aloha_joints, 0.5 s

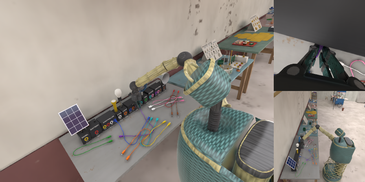R joints 120 27 41 90 -59 -61 42, 826 -177 56, -1 -1 -100, 0 -100 1, 12. Torso joints 548. Base. Camera -154 532 976, 68 -51 -52, -66 -74 -14
[2.095, 0.476, 0.720, 1.565, -1.023, -1.067, 0.737, 0.10, 0.548, 0.000, 0.000, 0.000]

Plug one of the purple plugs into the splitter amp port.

[2.089, 0.479, 0.727, 1.559, -1.026, -1.072, 0.732, 0.00, 0.548, 0.000, 0.000, 0.000]
